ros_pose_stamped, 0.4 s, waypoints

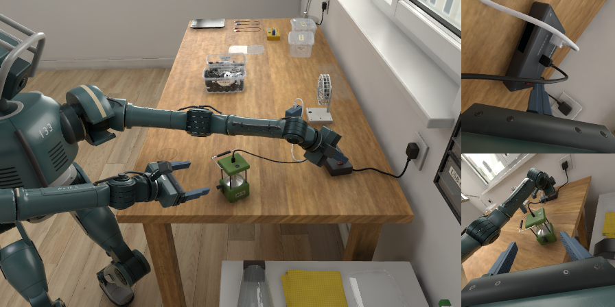R 431 292 139, 4 94 -35, 95 -14 -28, 86. L 607 730 54, 43 66 -62, 11 64 76, 0. Camera 1038 -123 761, -60 53 -60, 69 73 -3
right_pose: {position: {x: 0.4309, y: 0.2924, z: 0.1393}, orientation: {x: -0.671, y: -0.474, z: -0.349, w: 0.452}}
right_gripper: {position: 0.0862}
left_pose: {position: {x: 0.6070, y: 0.7301, z: 0.0538}, orientation: {x: 0.144, y: 0.889, z: 0.398, w: 0.178}}
left_gripper: {position: 0.0000}

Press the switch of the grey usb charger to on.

right_pose: {position: {x: 0.4310, y: 0.2924, z: 0.1392}, orientation: {x: -0.670, y: -0.474, z: -0.350, w: 0.452}}
left_pose: {position: {x: 0.6076, y: 0.7307, z: 0.0434}, orientation: {x: 0.146, y: 0.887, z: 0.400, w: 0.178}}
left_gripper: {position: 0.0001}
